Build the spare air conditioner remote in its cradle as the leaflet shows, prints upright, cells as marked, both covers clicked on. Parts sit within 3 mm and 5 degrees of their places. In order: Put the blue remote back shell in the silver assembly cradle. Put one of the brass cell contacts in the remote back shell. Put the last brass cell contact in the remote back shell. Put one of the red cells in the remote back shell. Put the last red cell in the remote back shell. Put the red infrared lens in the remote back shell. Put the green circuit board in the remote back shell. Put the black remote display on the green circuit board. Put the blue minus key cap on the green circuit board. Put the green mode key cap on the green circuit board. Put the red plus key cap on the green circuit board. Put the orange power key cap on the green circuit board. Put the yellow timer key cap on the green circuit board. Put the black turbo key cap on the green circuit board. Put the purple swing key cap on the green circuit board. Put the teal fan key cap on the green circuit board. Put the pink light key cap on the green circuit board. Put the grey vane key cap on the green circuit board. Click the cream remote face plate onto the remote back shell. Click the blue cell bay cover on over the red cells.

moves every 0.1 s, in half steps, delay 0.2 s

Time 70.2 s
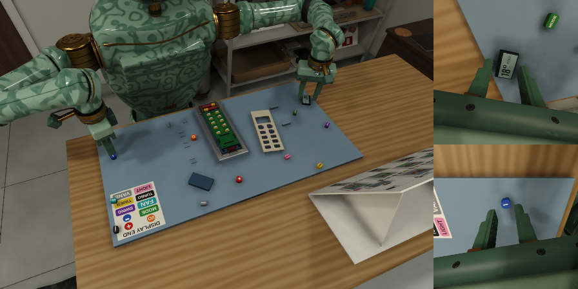C552 R421656371500600501444499583027e352619368 L574665433501600501401501517038e580621503

L499500503
hold
hold
L500496500
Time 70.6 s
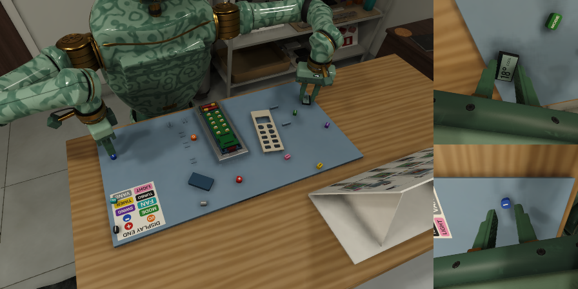C552 R421656371500600501444499583027e352619368 L574666433501600501401501517027e580621503

L500484500
L498466501500500500490
L498444501
L496432500500502500500
L480448488500508500500
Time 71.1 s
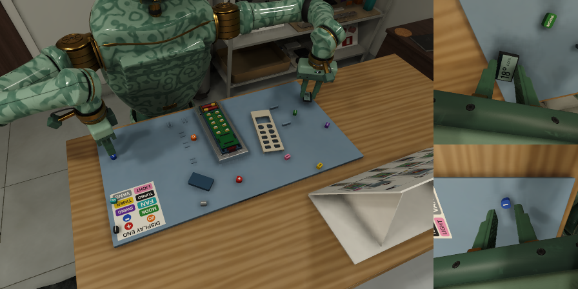C552 R421656371500600501444499583027e352619368 L574661433501600501401501517027e580621503

L462472474500516500500
L437488454500528500500
L416496440500536500500e505478421
L407500433500540500500e501476409
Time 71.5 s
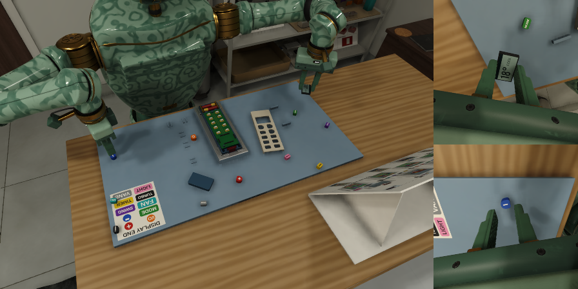C552 R421656371500600501444499583027e352619368 L568652428501600500403501525027e581617497

L404498430498540501500
L402500431498542501500
L402500431499542503500
L401500429499542503500
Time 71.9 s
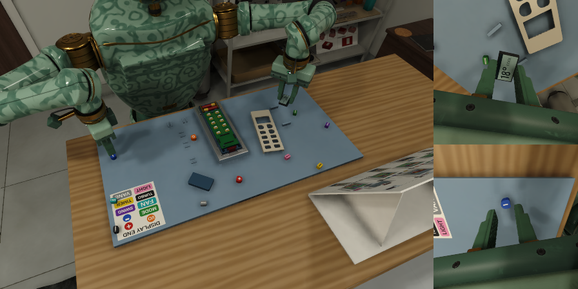C552 R421656371500600501444499583027e352619368 L548651413502600500415501553027e581613478

L401500429499542503500
L401500429498542501500
L403500428498540501500
L407500433498538501500
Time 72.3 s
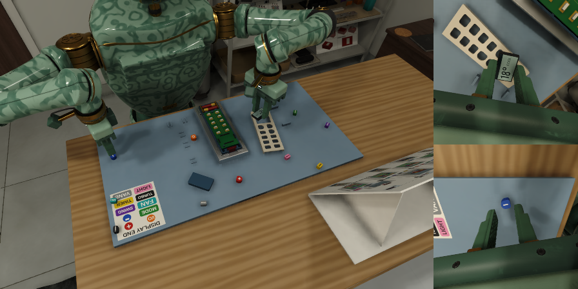C552 R421657371500600501444499583027e352619368 L527652398501600500436500577027e574610454

L414500439499536503500
L437504456499528503500
L461510472498518501500
L482516488
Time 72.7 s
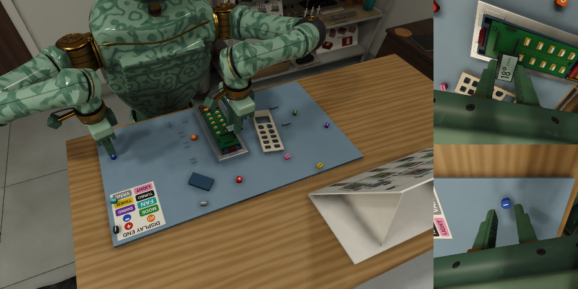C552 R421656371500600501444499583027e352619368 L508652384501600501459500591027e561607434

L494518496
L500512500
hold
hold
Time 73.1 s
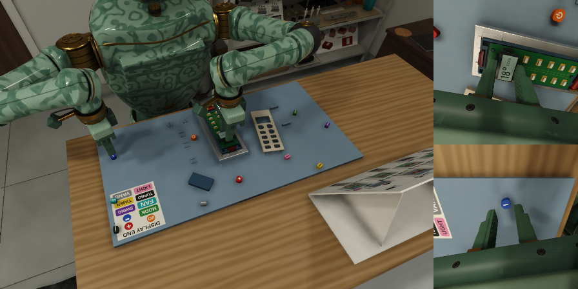C552 R421657371500600501444499583027e352619368 L504655382501600500464501593027e557608430

hold
R500508500 L500504500
R501520502500502500500 L502506499501500502500
R501528502 L503508501
R501528502497502499500 L501506502
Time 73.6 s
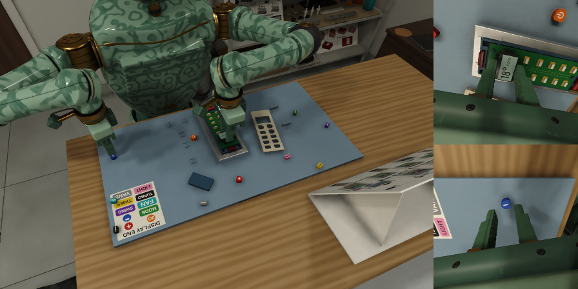C552 R421657370500600501444499583027e352619369 L505656382500600500464501593027e557609430

R499524503 L498504501
R501518502 L498504501
R500512500
R500506500
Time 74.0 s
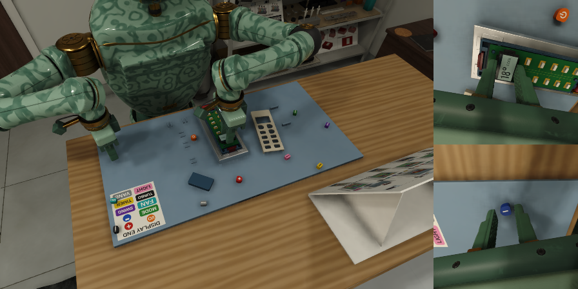C552 R421663371500600500445500584027e351622369 L505657382500600500464500593027e558610430

hold
hold
hold
R499498503500500500483 L501500502500498500515
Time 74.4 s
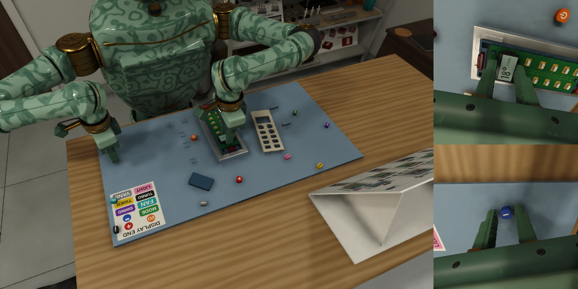C552 R421665370500600500445500584027e351623369 L505658382500600500464500593027e558610430

L501500502500498500509
L500500500500500500500
hold
R500492500500500500494 L499490503
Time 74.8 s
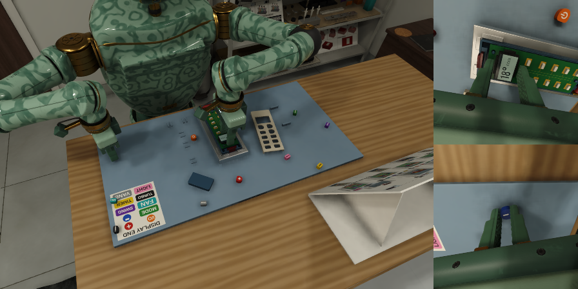C552 R421665371500600500445500584015e351623369 L505658382500600500463500593036e558610430

R500476500 L499476503
R501456502 L501468502
R501436502 L501470502
R512438504500508500500 L510480509500504500500
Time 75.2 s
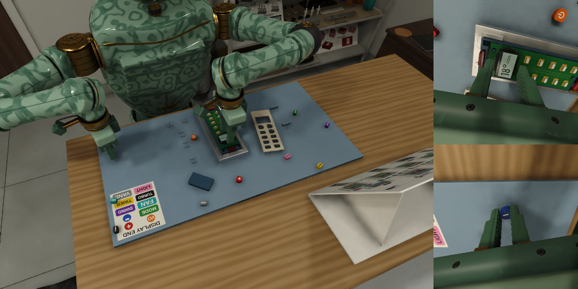C552 R421662371500600500445500584015e351622369 L505655382500600500463500593036e557609430

R534460510501524502500 L529490519500510500500
R564482520501544502500 L556498534500518500490
R595492529500566500500 L584498551500526500500
R613498537501580497500 L601498561500532500500
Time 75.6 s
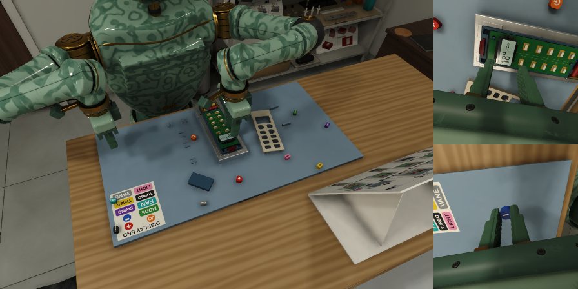C552 R427651372499600500456500590015e357616366 L509651384500600500468500595036e559606433

R620498539501584497500 L605498564500534500500
R622500538499586498500e645522482 L605498566500534500500
R625500539499586498500e640512496 L607498565502534499500
R625500539499586498500e633504510 L607500565501534497500
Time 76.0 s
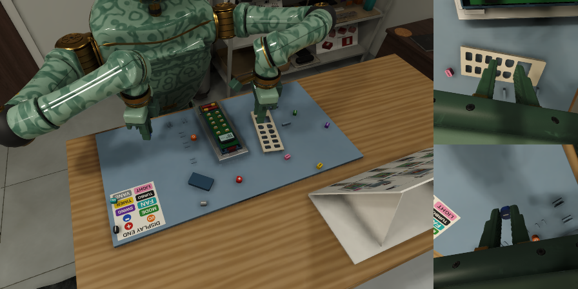C552 R451650379499600501514500599015e384618357 L531651397500600499492501600026e572606452

R622500538499586498500e625496522 L605500564499534498500
R617500536499584498500e611490530 L591506557500530500500
R610498534499578498500e600490536 L571516545502524499500
R587502526499562496500e578498534 L545524527501514497500
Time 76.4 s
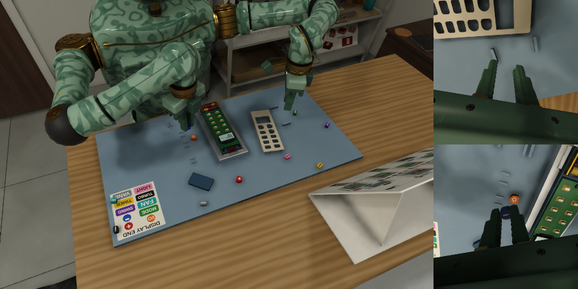C552 R478651387498600500571501571015e413619359 L554652411500600499517501599026e580607475

R556506517499540496500e548504524 L521526511501506497500
R528510506501522497500e521504511 L506518504
R511516500e503504501
R500514500 L498500501
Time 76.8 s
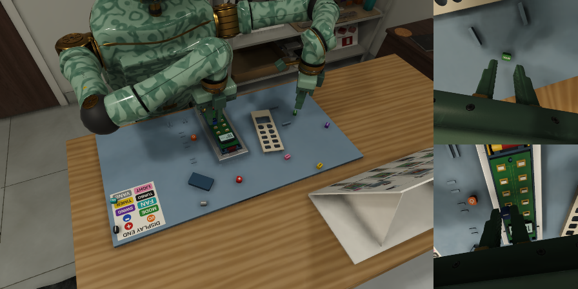C552 R494651391499600500593501537015e431617366 L562657416500600500526500596026e581611485

R498506501
hold
hold
hold
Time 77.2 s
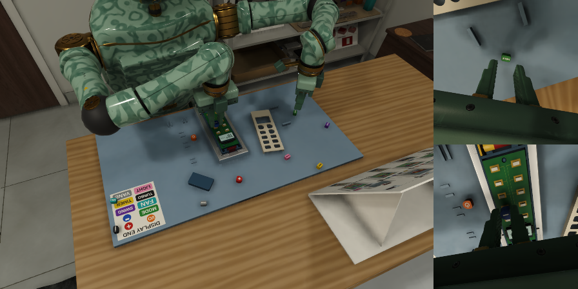C552 R495654391499600501594500535015e431618366 L562657416501600500526500597026e581611485

R496502501 L498510501
R496508501 L498520501
R498510501 L499528503
R499508503 L499530503498500501500
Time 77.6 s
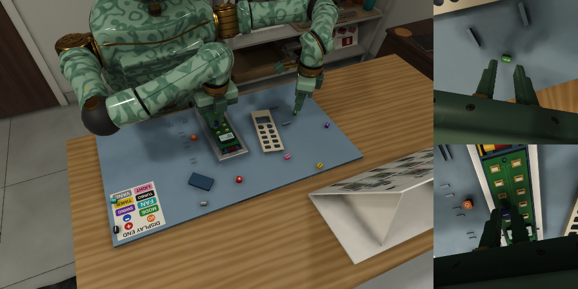C552 R495654391500600500593500536015e431618366 L562659416501600500526500597026e581611485

R499506503 L498526501
R498506501 L498518501
R498504501 L498510501
L501504502
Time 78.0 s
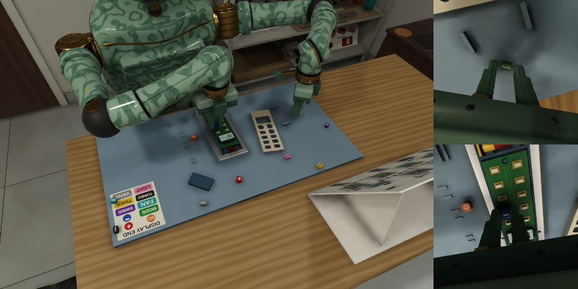C552 R495656391499600500593500536015e431620365 L562665416501600499526500597026e581614485

L501502502
hold
hold
L498498501
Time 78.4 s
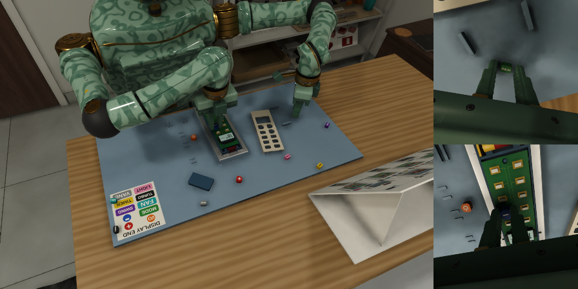C552 R495657391499600500593500536015e431620365 L562666416500600499526501597026e581615485

R500500500498500501514 L498498501500500500484
R500500500498500501507
R498500501500500500500
hold
R499496503 L498496501
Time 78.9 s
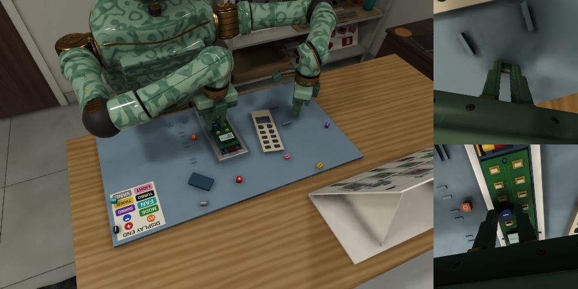C552 R495657391499600500593501536022e431620366 L562666416500600499526500597015e582615485

R501482502 L498482501
R500468500 L501466502500500500490
R498464501 L499444503
R495466498 L494432500500502500500
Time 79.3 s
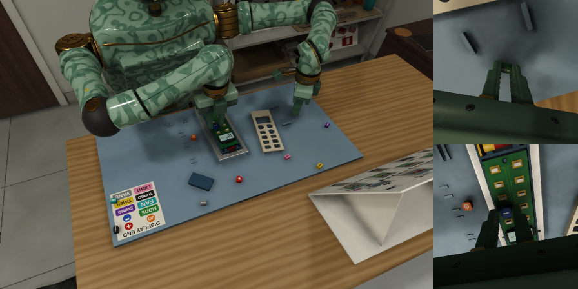C552 R495655391499600500593501536022e431619366 L562664416500600499526500597015e581614485

R475478491 L476448492500512500500
R451492480500502500504 L450472483502522499500
R420500467500504500500 L420488471502536499500
R394500456500506500500 L395494462500548500500
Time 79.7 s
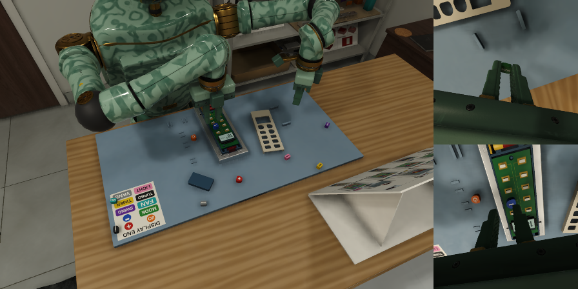C552 R491649390499600500593501536022e429614365 L558653415500600499532501595015e581610484

R381498450500506500500 L381498459498554501500
R379498449501506502500e375512476 L376500458498556501500
R382500452501504502500 L375500457501558502500
R393500456501504502500 L378500458501556502500
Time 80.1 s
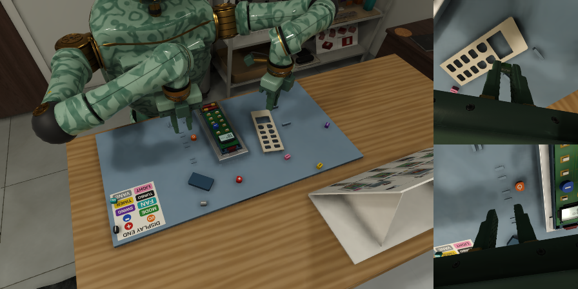C552 R469649380500600500595500532026e408616358 L536651406501600499563500578015e578605467

R419500469 L386500461499552503500
R450498481499502503500 L401500468499546503500
R477498492 L433504477499532503500
R493498498 L463508487499516503500
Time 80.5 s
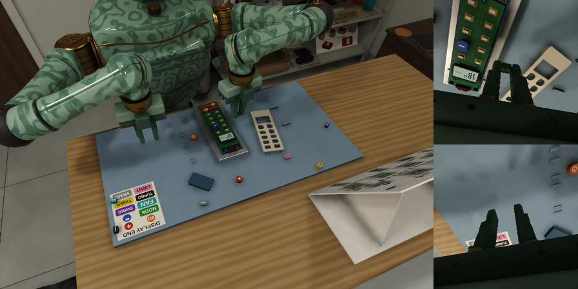C552 R449649373500600501596500529026e384618357 L510651398501600500589500546015e567601445

L485512495498506501500
L497514499
R498500501 L500510500
L500504500
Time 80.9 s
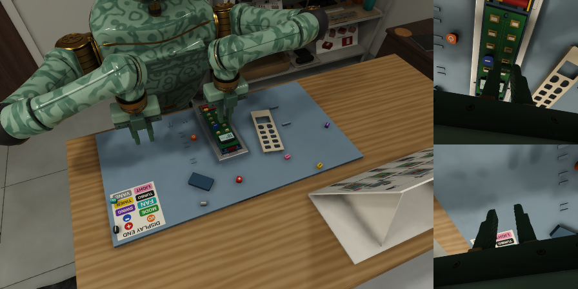C552 R447649372499600500596501529026e381617357 L503653395500600499593500536015e561601437

hold
hold
L499504503
L499508503
L500508500
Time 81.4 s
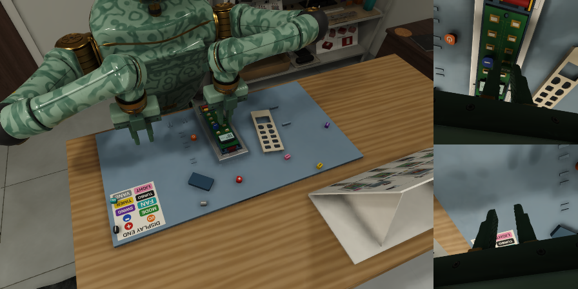C552 R447649372499600500596501529026e381617357 L503655395500600499593500536015e562602437

L500506500
L498506501
L499506503
L501504502
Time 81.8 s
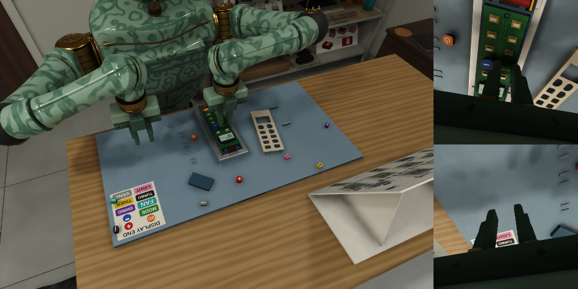C552 R447649372499600500596501529026e381617357 L503657395500600499593500536015e562603437

hold
hold
hold
L498498501500500500514
L498498501500500500504
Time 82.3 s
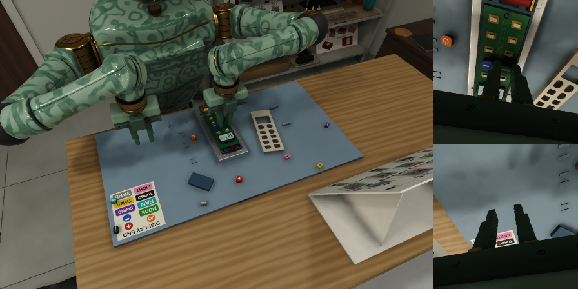C552 R447649372499600500596501529026e381617357 L503658395500600499593500536015e562604437

L499492503
L496478501
L498466501
L500464500500498500500
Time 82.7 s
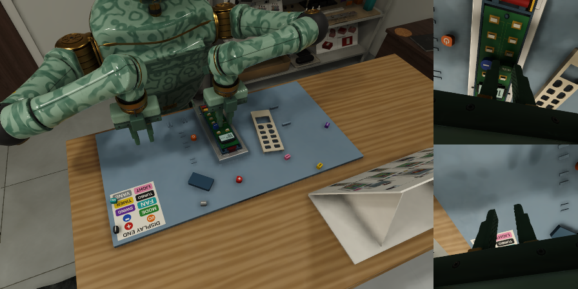C552 R447649372499600500596501529026e381617357 L503656395500600499593500536019e562603437

L510474498500488500500
L523488493500472500500
R509498505 L542496486500450500507
R522498513 L562498478500424500500
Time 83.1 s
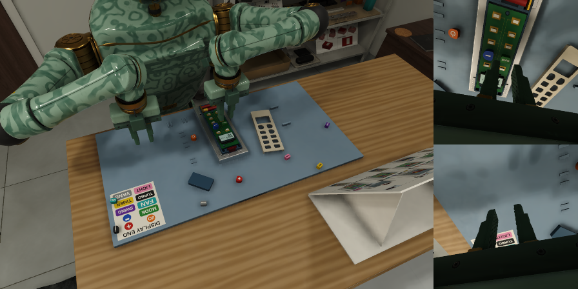C552 R447649372499600500596501529026e381617357 L504650394500600499591500542019e561600438

R544498524 L575498473500408500500
R571498539 L581498470500404500500
R592500548 L581498472500402500500
R600500553 L583500472499400498500
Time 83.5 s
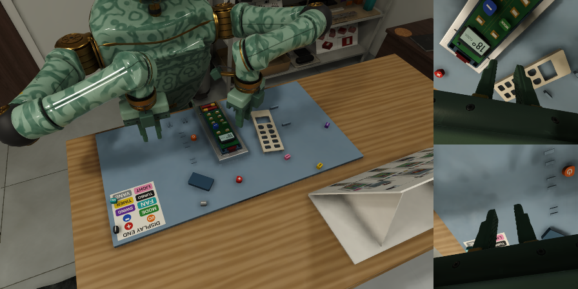C552 R454649375499600500596501529026e387617357 L518650389500600500552500585026e565601442

R590508548 L581500470499400498500
R569524539e576524513 L581498470499402498500
R544532526 L581498470499402498500
R521530511501500497500 L582498468499400498500
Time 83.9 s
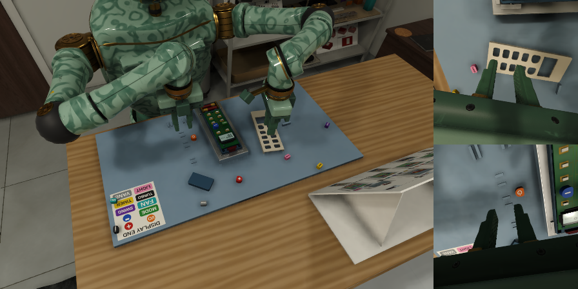C552 R474651385498600500596502529026e410616358 L537650383500600500480500598026e569604446

R506520504 L578496469499402498500e500514494
L574496471499408498500
L562498478499426498500
L542498486499448498500
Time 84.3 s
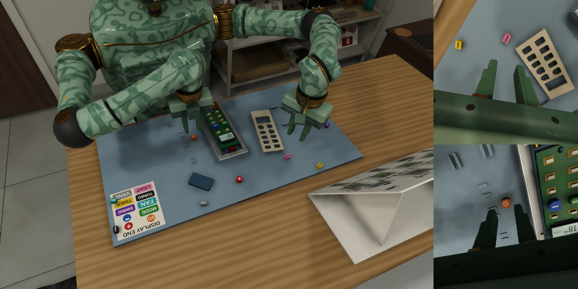C552 R478656388499600500596501529026e416622359 L554650376500600500419500558026e569606446

L520498492499472498500
L507498497499490498500
hold
hold
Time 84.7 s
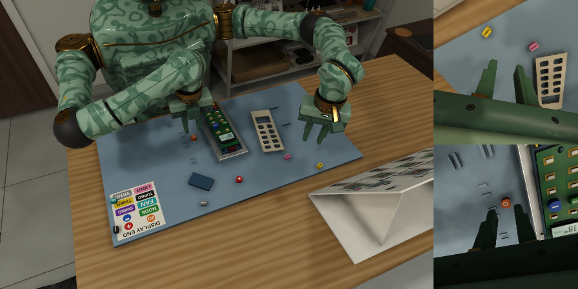C552 R478656387499600500596501529026e416622359 L563650373500600501404500528026e568607444

R487484494 L483498494
R468470485 L461498483
R441464471 L428498470
R417468459 L402500459
